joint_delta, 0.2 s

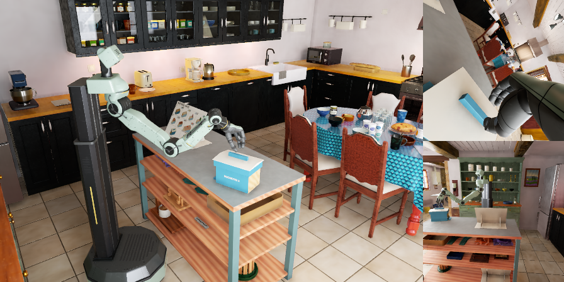R joints 20 52 85 32 -101 -65, 786 -141 240, 34 -19 -92, 59 81 5, 39, tips 19 27 148, 31 85 150, 9 85 149, -14 48 79. Torso joints 598. Base. Camera 618 -1878 1007, 1 92 -39, 100 -1 -1

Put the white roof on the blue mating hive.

R500532495503476516501t500500500i500500500m500500500r500500500 B500500500
